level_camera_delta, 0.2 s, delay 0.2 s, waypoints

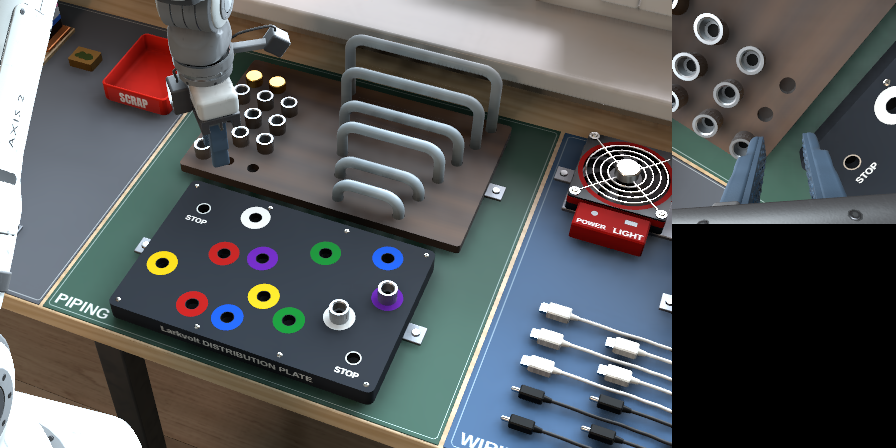R -156 893 935, 1 100 0, 34 -1 -94, 30. Camera 939, -1 74 67, 100 1 0

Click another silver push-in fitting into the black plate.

R478506534500500500500
